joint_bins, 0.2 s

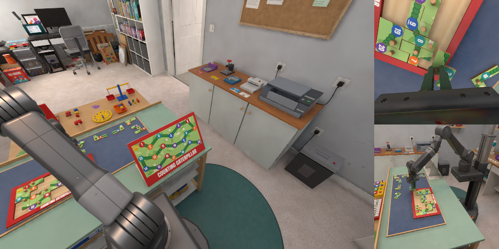R joints -21 63 63 0 54 -97, 661 167 843, 0 0 -100, 88 47 0, 11. Torso joints 492. Base. Head -38 44. Camera -108 -42 1544, 58 -45 -69, -61 -79 0

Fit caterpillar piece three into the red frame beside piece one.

112 131 120 129 133 146 1 128 128 128 128 128 128
